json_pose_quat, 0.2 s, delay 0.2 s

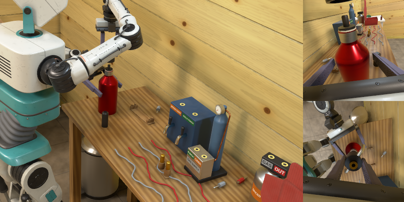R 466 -28 308, 0 -1 -100, 84 -54 0, 52. L 467 -40 125, 8 -94 -34, -100 -9 0, 128. Base. Camera -798 -1426 1131, 65 58 -49, 69 -72 9
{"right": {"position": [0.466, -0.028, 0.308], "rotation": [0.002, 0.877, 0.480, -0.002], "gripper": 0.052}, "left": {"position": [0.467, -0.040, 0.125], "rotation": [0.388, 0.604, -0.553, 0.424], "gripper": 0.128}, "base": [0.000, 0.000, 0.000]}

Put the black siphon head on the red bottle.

{"right": {"position": [0.466, -0.028, 0.309], "gripper": 0.037}, "left": {"gripper": 0.088}}
